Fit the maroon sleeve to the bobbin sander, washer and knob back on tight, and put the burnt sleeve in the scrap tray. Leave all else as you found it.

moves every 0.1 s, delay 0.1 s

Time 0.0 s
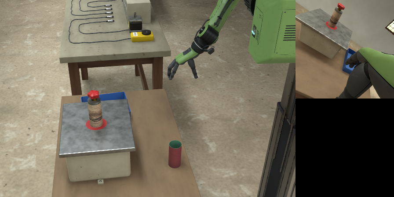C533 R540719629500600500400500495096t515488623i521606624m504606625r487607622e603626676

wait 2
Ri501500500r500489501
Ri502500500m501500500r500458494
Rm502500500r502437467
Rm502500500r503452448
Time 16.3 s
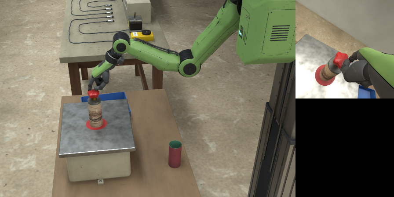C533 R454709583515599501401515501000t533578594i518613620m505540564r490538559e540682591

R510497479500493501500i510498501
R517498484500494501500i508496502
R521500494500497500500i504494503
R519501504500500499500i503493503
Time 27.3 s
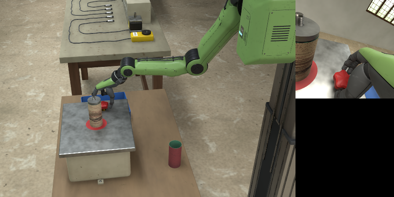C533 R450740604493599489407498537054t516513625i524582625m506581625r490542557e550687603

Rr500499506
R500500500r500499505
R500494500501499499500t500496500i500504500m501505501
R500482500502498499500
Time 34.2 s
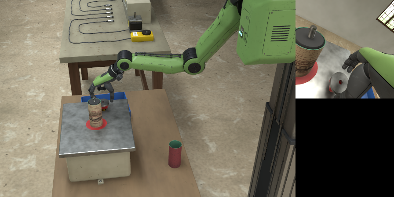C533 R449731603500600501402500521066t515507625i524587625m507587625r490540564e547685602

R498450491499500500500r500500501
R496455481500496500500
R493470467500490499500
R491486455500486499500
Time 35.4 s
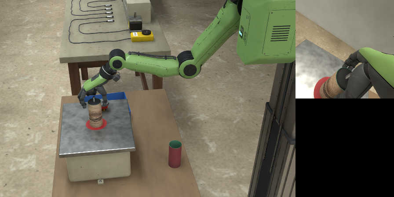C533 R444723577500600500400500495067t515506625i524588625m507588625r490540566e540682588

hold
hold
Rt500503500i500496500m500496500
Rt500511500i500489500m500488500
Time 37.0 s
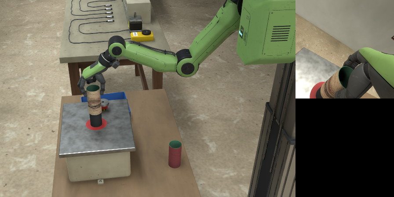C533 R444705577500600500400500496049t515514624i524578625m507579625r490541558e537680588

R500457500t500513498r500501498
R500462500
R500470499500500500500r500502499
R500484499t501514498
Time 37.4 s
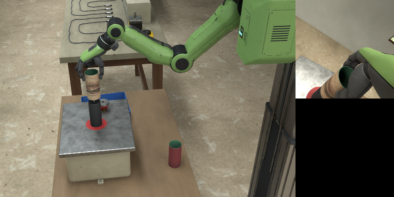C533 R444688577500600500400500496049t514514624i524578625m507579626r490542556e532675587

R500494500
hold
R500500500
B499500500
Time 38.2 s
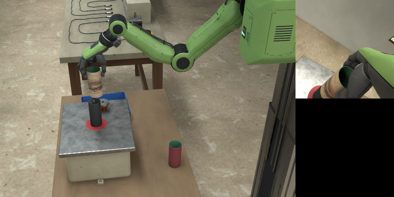C533 R448686577501600500400501495049t514514624i524578625m507579626r490544555e534673587

B446500498
B441500499
B441500499
Rt502515498m499492498 B444500499
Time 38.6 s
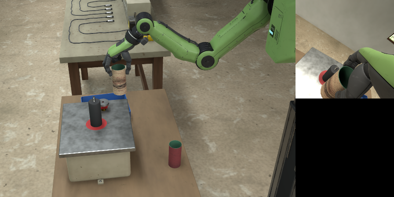C533 R474685580500600500400500495049t514514624i524578625m507579626r490544555e556673590

B451500500
B461500500
Rm500492498 B473500500
Rt501516498i499492499 B487500500
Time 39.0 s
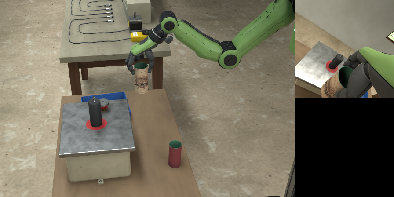C533 R494684582500600500400500496049t515514624i524578625m506578625r490544555e578673592

Rt500516498 B498500498
B501500492
B501500484
B500500475
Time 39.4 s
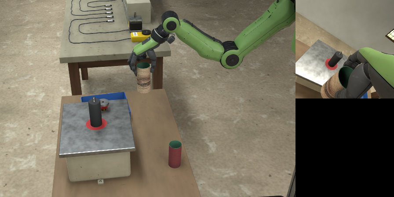C533 R495686585501600500400501498049t515514624i524578625m506578625r490544555e582673593

B500500467
R501499501 B500500460
B500500453
B500500446
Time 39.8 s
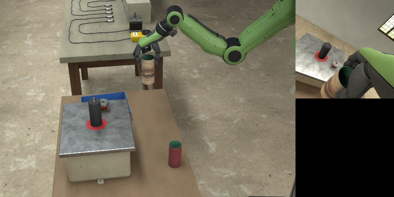C533 R500685603500600500400500508049t515514624i524578625m506578625r490544555e586673601

R501500501 B500500440
R502499501 B500500435
B500500430
B500500426
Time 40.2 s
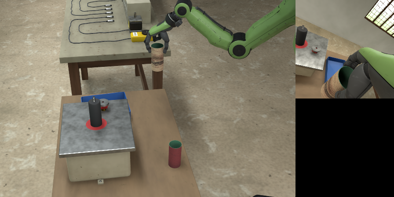C533 R512685633500600500404500527049t515514624i524578625m506578625r490544555e595673614

R500500500 B500500423
B500500421
B500500419
B499500418
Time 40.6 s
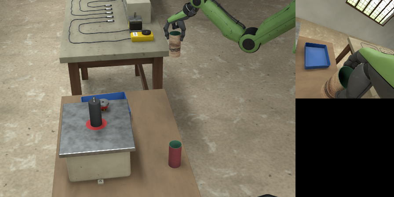C533 R534685667500600500413500549049t515514624i524578625m506578625r490544555e611673628

R501499500500501500500 B499500417
B500500418
B500500420
B500500422
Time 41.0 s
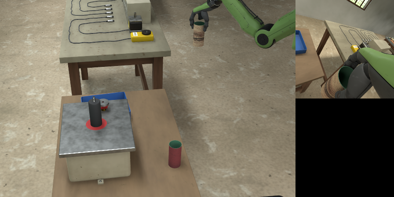C533 R567685695500600500428500570049t515514624i524578625m506578625r490544555e631673639

B500500425
B500500429
B500500433
B500500438
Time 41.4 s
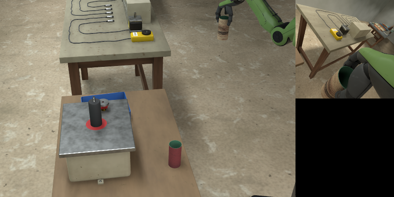C533 R601685713500600500446500584049t515514624i524578625m506578625r490544555e651673644

R499500500 B500500444
B500500450
B500500457
B499500464
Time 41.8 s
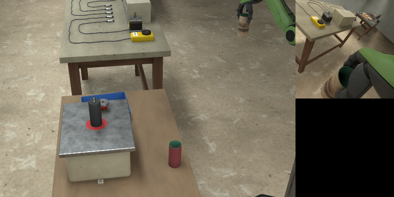C533 R628685721500600500460500592049t515514624i524578625m506578625r490544555e667673644

B499500472
R499499499 B500500479
R499500499500499500500 B500500487
R498500500
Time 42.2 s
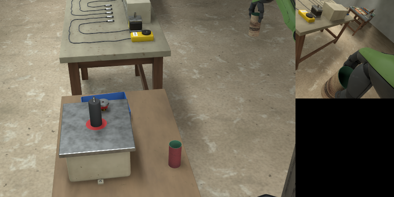C533 R641685723500600500468500595049t515514624i524578625m506578625r490544555e675673643

B501500503
B504500511
B506500520
B509500528
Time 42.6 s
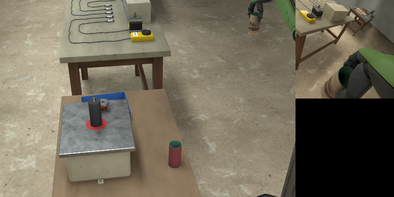C533 R638685723500600500466500594049t515514624i524578625m506578625r490544555e675673644

R498501501t499515498 B511500535
B513501541
B515501548
B517501553
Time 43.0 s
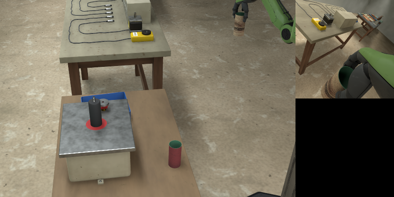C533 R617685724500600500455500589049t513514624i524577625m506578625r490544555e663673649

B519501558
R499500500 B520501564
Rt502515498i499493499 B522502569
B523502573
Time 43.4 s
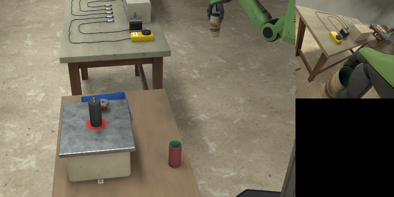C533 R582685721500600499440500580049t513514624i524577625m506578625r490544555e643673655

B525502575
B525502578
R499500500 B526502580
B526502581
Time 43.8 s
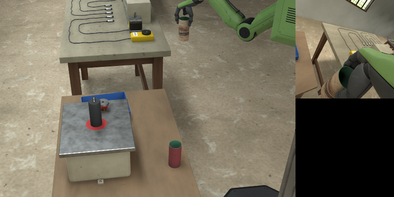C533 R540685706500600499422500563049t514514624i524577625m506578625r490544555e615673657

B527502582
B526502582
B526502581
B525502579
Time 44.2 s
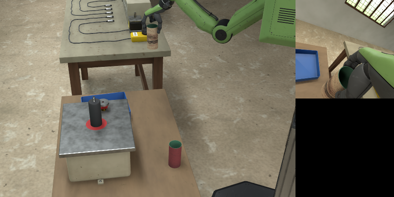C533 R500685681500600499409501542049t514514624i524577625m506578625r490544555e585673652

B525502577
B524502574
B523502570
B521502566
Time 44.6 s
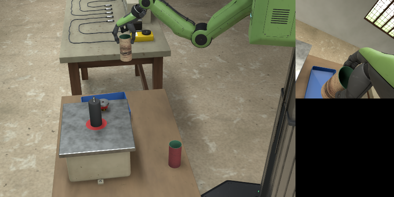C533 R470685649500600500402500519049t514514624i524577625m506578625r490544555e559673640

R501499499 B520502561
B518502555
B516501549
B514501542
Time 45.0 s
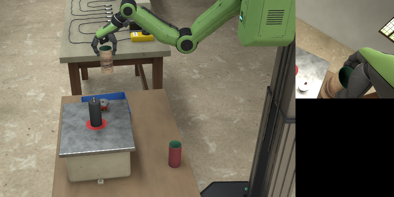C533 R452685620500600500400500501049t514514624i524577625m506578625r490544555e541673627

R501499501 B511501537
B509501530
B507501523
B505501515
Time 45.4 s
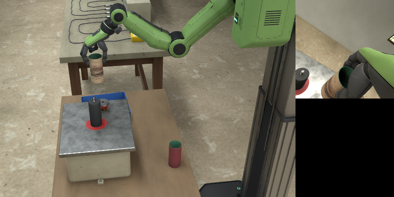C533 R444685602500600500400500491049t514514624i524577625m506578625r490544555e531673617

R501500501 B502501507
hold
hold
hold
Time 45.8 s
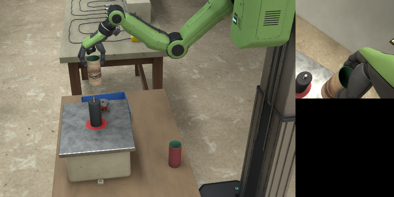C533 R443685599500600500401500489049t514514624i524577625m506578625r490544555e529673615

hold
hold
hold
hold
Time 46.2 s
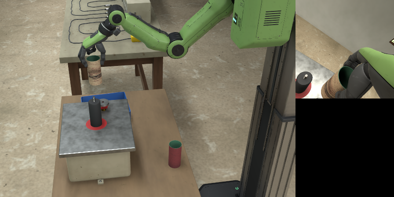C533 R443685599500600500401500489049t514514624i524577625m506578625r490544555e529673615

R503508511500503500500 B500500500
R505519522500507500500
R508529534500511500500
R509535543500514501500
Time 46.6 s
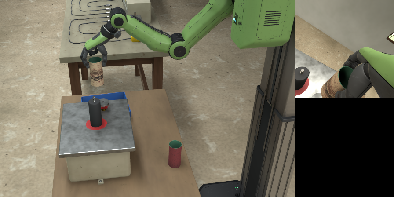C533 R445691605500600500400500496049t514514624i524577625m506578625r490544555e531676618

R510538547501515501500
R511539547501514500500
R511539547501514500500
R511539547500514501500
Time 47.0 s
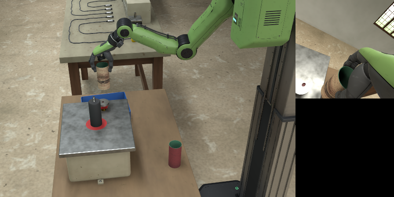C533 R449708625500600501402500518049t514514624i524577625m506578625r490544555e541683631

R510539548500514501500
R510539547500513501500
R510541544501511501500
R509545538501508500500
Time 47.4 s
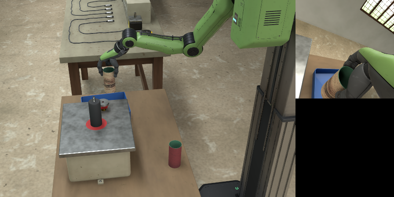C533 R454725646499600501407499538049t514514624i524577625m506578625r490544555e549686643

R506549525501502500500
R503549513501498500500
R502541504500496500500
R500530501500497501500
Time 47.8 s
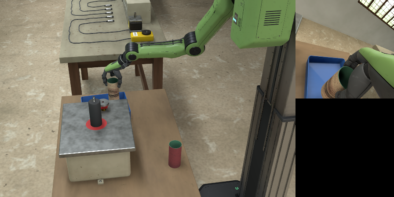C533 R456747655500600502408499540049t514514624i524577625m506578625r490544555e552686646

R500516500500498501500
hold
hold
hold
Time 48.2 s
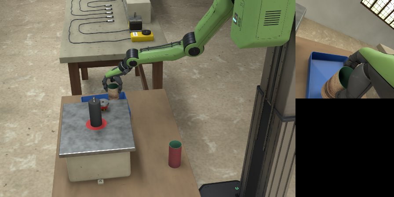C533 R456753655498600501407498538049t514514624i524577625m506578625r490544555e551686645

hold
R499514500499500500500t502516498
R499529500
R499536500499498500500
R499534501500497500500
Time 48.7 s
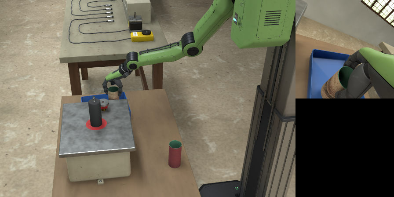C533 R456759655499600500407499537049t515514624i524577625m506578625r490544555e548685643

R500525500500497500500
R501514500
R501506501
hold
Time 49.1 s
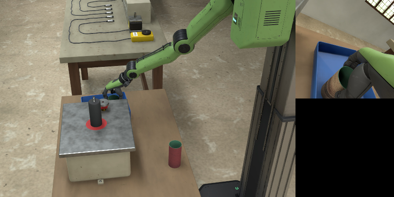C533 R455770655499600500406499534049t515514624i524577625m506578625r490544555e539680639

hold
Rt500513499i499493499m500494499
Rt500505500i500497500m500498500
Rt500499500i500501500m500501500
Rt500498500i500502500m500502500
R501501500t500497500i500503500m500503500
Rt500496500i500504500m500504500
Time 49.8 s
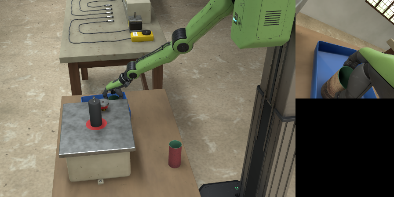C533 R456770655499600500406499534053t515512624i524579625m506580625r490544555e538679639

Rt500497500i500505500m500504500r500498504
Rt500499500i500503500r500499505
R500498500t500498500i500504500m500503500r500499505
R499490500500501500500t500495500i500506500m500506500r500499505
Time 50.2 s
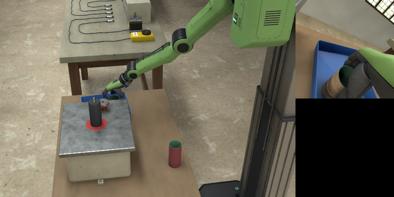C533 R456771655499600500406499534061t515509624i524584625m506584625r490542559e538679639

R500480500500502500500i500505500m500505500r500499505
R500468500500503500500r500499504
R501458500500504500500
R501450497500505499500
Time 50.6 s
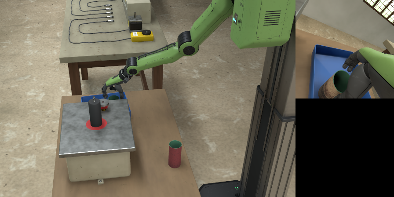C533 R456762655499600500407499537071t515504624i524590626m506589625r490541565e546684642

R502446494500505499500
R509454484500502499500
R520471471500496499500
R527487462500490499500
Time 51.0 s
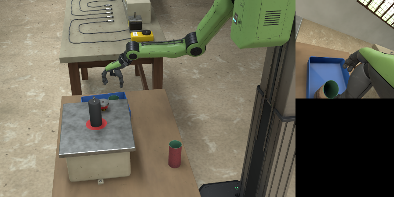C533 R458741652500600500409500542071t515504624i524590625m506590625r490541566e554687646

R530496458500487499500
R530500457500486500500
R530501456500485500500
R530501456500485499500
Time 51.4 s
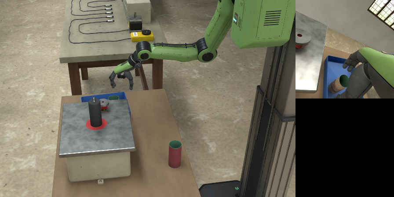C533 R470737636500600501403500526071t515504624i524590625m506590625r490541566e567693642

R530501456499485499500
R530501456499485500500
R530500457500485500500
R527500463500486500500
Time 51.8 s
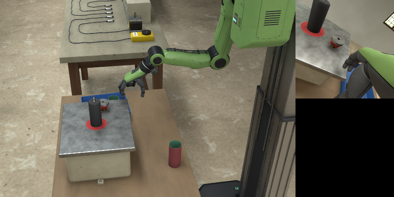C533 R484737617500600500400500503071t515504624i524590625m506590625r490541566e580697633

R521500471500489500500
R512500481499494500500
R505501491499498499500
hold
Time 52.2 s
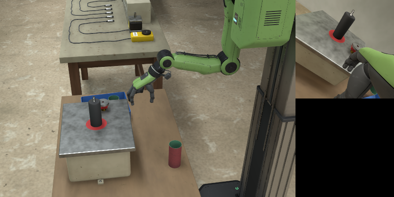C533 R493737605500600500401500487071t515504624i524590625m506590625r490541566e588699624

hold
R500500500500500500500
B498500504
B492500514
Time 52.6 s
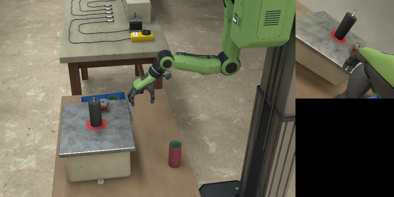C533 R493737605500600500401500486071t515504624i524590625m506590625r490541566e588699623

R500499500 B484500530
R501498499 B476499546
B470498559
R502499499 B465498567
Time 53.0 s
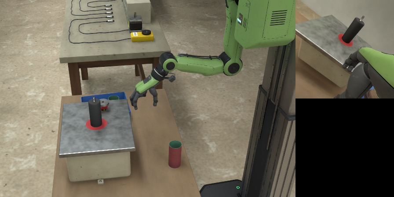C533 R498737596501600500402501478071t515504624i524590625m506590625r490541566e591699622

B462497570
B462497571
R500500500 B464498567
B468498559
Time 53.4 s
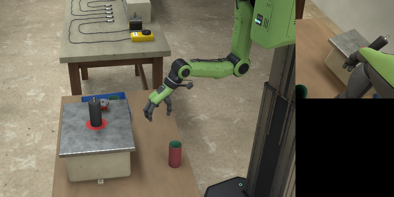C533 R513737575500600500409500458071t515504624i524590625m506590625r490541566e599699621

B473498551
B480499537
R499501500 B488499520
hold
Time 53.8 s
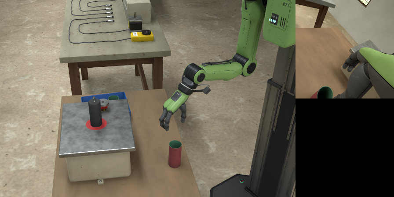C533 R528737563500600500417500445071t515504624i524590625m506590625r490541566e605699621

R498501500
hold
R500500500
hold
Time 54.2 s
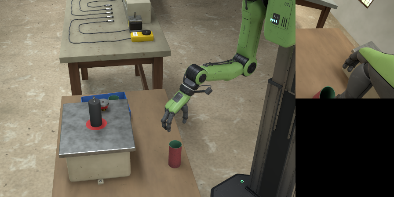C533 R528737562500600500417500444071t515504624i524590625m506590625r490541566e605699621

hold
hold
hold
R500511501
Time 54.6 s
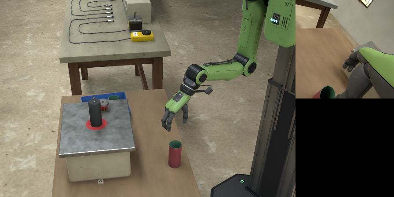C533 R528737563500600500417500444071t515504624i524590625m506590625r490541566e605699621

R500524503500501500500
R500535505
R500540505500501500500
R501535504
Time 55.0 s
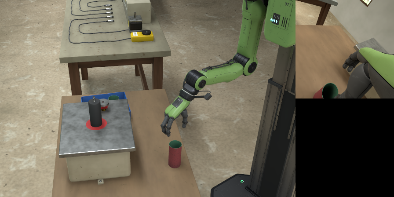C533 R528746564500600500417501445071t515504624i524590625m506590625r490541566e606699622

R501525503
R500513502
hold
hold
